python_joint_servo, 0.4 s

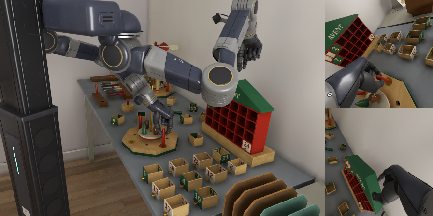R joints 75 82 -49 87 75 -93 3, 483 -451 372, 0 0 -100, 100 0 0, 22, tips 15 21 124, 15 73 126, 7 43 74, -10 40 66, -21 39 59. L joints -13 71 -101 90 37 -56 61, 306 -225 91, 2 -2 -100, -50 87 -2, 1, tips 16 -35 124, 16 -57 125, 6 -45 63, -10 -43 55, -22 -42 50. Torso joints 580. Base. Camera -473 -745 568, 77 52 -37, 57 -82 4
right.servo_j([1.315, 1.433, -0.861, 1.520, 1.303, -1.615, 0.054])
right.gripper.move(0.022)
right.move_thumb(0.015, 0.021, 0.124)
right.move_index(0.015, 0.073, 0.126)
right.move_middle(0.007, 0.043, 0.074)
right.move_ring(-0.010, 0.040, 0.066)
right.move_little(-0.021, 0.039, 0.059)
left.servo_j([-0.231, 1.237, -1.771, 1.573, 0.641, -0.978, 1.056])
left.gripper.move(0.001)
left.move_thumb(0.016, -0.035, 0.124)
left.move_index(0.016, -0.057, 0.125)
left.move_middle(0.006, -0.045, 0.063)
left.move_ring(-0.010, -0.043, 0.055)
left.move_little(-0.022, -0.042, 0.050)
torso.move(0.580)
base.move(0.000, 0.000, 0.000)

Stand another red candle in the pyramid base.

right.servo_j([1.314, 1.433, -0.861, 1.518, 1.303, -1.614, 0.053])
right.move_index(0.016, 0.073, 0.125)
right.move_ring(-0.010, 0.040, 0.065)
left.servo_j([-0.231, 1.218, -1.780, 1.559, 0.622, -0.965, 1.059])
left.gripper.move(0.000)
left.move_thumb(0.020, -0.063, 0.112)
left.move_index(0.021, -0.030, 0.112)
left.move_ring(-0.010, -0.043, 0.056)
left.move_little(-0.021, -0.042, 0.051)
